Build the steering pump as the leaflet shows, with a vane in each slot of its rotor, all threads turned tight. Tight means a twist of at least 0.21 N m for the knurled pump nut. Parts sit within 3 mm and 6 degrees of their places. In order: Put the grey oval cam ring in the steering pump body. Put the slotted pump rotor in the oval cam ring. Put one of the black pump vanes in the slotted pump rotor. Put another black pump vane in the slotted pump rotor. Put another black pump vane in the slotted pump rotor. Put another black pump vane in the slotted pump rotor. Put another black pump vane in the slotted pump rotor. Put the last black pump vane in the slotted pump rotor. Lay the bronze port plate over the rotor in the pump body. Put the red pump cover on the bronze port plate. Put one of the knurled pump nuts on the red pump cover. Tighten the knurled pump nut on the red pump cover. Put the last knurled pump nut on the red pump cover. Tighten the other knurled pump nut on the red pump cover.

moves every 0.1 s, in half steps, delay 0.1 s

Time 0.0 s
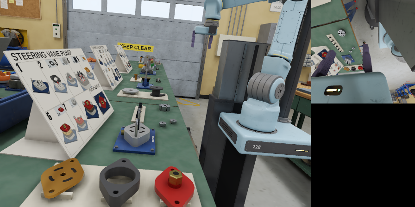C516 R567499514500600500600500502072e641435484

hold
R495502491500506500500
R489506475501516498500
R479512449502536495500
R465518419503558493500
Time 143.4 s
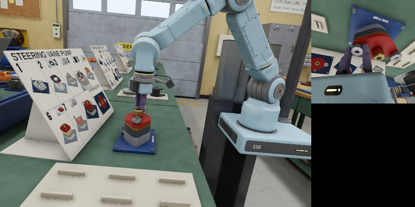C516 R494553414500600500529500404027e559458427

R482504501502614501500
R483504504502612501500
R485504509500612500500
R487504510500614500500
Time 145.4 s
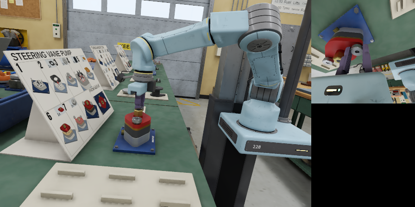C516 R494553420500600499528501596027e566484389

hold
R500504504502498501510
R499504508502494501500
R497504507500474500500
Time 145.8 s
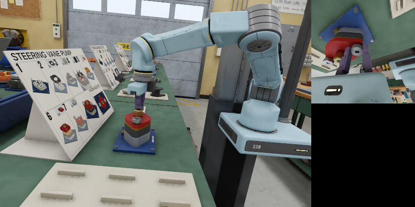C516 R494554420500600500528500596034e566484389

R493500506500446500500
R488500501500416500500
R484500497501396498500
R484500493500388500500
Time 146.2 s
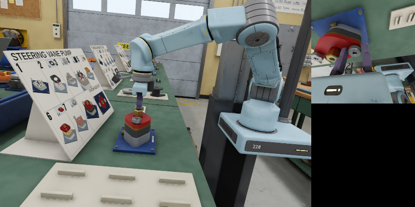C516 R492554421500600500480500598037e563477396

R486500492498388499500
R488498488498388499500
R489498484500386500500
R495500482500388500500
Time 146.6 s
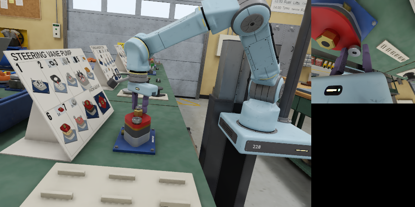C516 R489554420500600500418500557037e561471404

R499500482498388499500
R501500483498388499500
R505498485500388500500
R509500484500388500500
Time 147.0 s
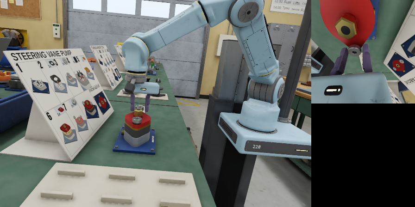C516 R489554415500600500406500465037e559465414

R512500488500388500500
R514500489500386500500
R517500492498388499500
R517498496498388499500
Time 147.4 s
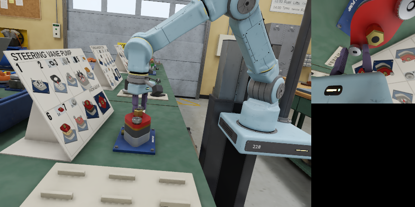C516 R491554413500600500466500406037e559460422

R517498501499388502500
R516500503499386502500
R516500507500386500500
R513498510500390500500
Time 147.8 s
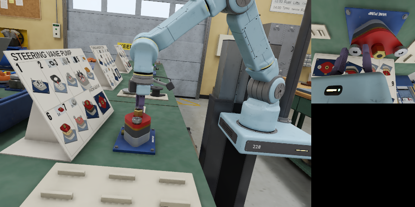C516 R495554413500600500549500413037e558456431

R511500514498388499500
R508500517498386499500
R505500518499386502500
R502498516499388502500
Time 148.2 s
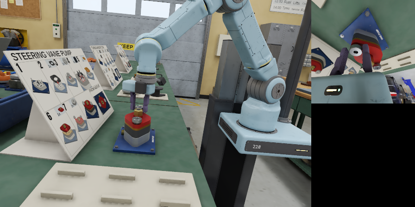C516 R497554416500600500598500481037e557455441

R497500516498390499500
R495502517498392499500
R491500516497390501500
R489498510497392501500
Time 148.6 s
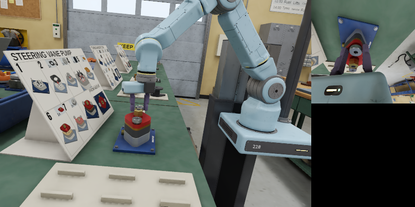C516 R496554420500600500579500561037e554455450

R485500509499396502500
R487500505499410502500
R489500504500428500500
R495500502500456500500
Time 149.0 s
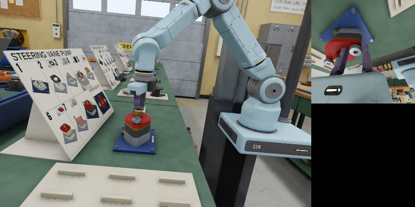C516 R493554421500600500518500598037e550458456

hold
hold
hold
R500500496500500500463
